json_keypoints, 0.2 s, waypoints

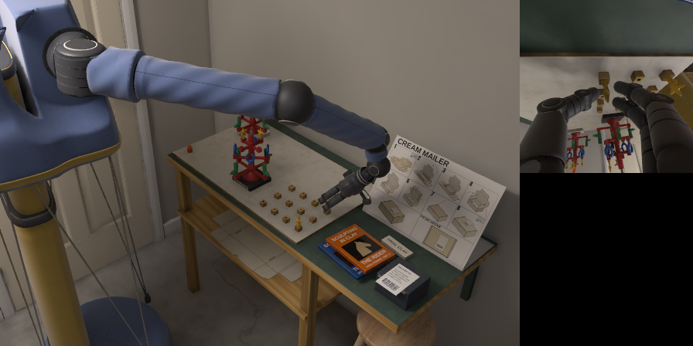R 800 -424 66, -28 53 -80, -96 -23 18, 22, tips 0 -23 177, 15 22 178, -15 22 178. Base. Camera -224 -1682 1300, 42 71 -57, 86 -51 -1
{"arm": {"points": [833.8, -488.5, 161.3, 820.2, -419.6, 61.8, 779.8, -429.4, 69.5], "thumb": [0.0, -23.2, 176.9], "index": [15.2, 21.6, 178.1], "middle": [-15.2, 21.5, 177.9]}, "base": [0.0, 0.0, 0.000]}

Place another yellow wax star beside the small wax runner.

{"arm": {"points": [833.7, -488.7, 162.0, 819.7, -420.0, 62.4, 780.1, -429.5, 70.1], "thumb": [0.0, -22.6, 176.8], "index": [15.2, 21.2, 178.0], "middle": [-15.2, 21.1, 177.8]}}
